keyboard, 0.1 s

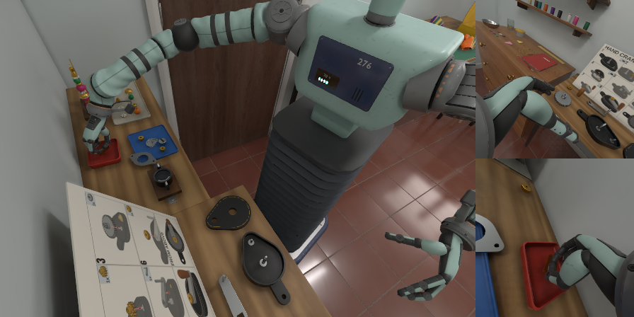R -382 576 503, 0 100 0, -45 0 -90, 0, tips 15 32 91, 16 45 92, 5 37 57. L 341 447 142, -88 45 12, 4 -19 98, 81, tips 13 10 103, 18 -89 104, 3 -89 105. Base. Camera 601, 6 76 65, 100 -8 0

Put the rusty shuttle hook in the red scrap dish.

R> a1 f5
